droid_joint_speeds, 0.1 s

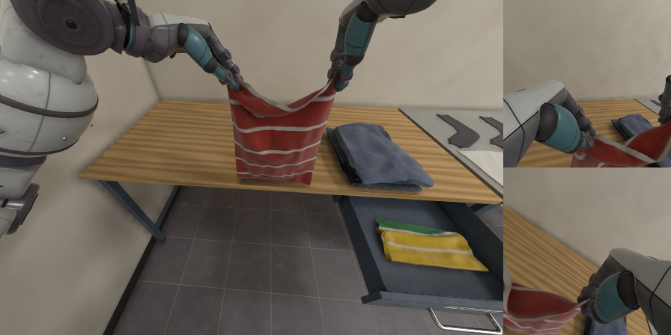R joints -7 129 65 129 80 -72 78, 631 -143 1208, 15 -1 -99, 99 1 15, 0, tips 19 53 153, 32 64 155, 7 62 153. L joints 89 49 -27 132 67 -76 74, 631 84 1203, 12 -67 -73, -98 4 -20, 0, tips 19 -52 154, 29 -64 155, 5 -64 155. Torso joints 376. Base. Head 5 45. Camera 235 7 1328, 70 6 -71, 9 -100 0

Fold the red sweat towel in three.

[0.05, 0.00, 0.03, -0.04, 0.16, -0.04, -0.09, 1.00, 0.000, 0.000, 0.000, 0.000, 0.000, 0.000, 0.000, 0.000, 0.000, 0.04, 0.01, 0.02, 0.02, 0.05, -0.04, 0.03, 1.00, 0.000, 0.000, 0.000, 0.000, 0.000, 0.000, 0.000, 0.000, 0.000, 0.000, 0.000, 0.000, 0.00, 0.00, 0.00]
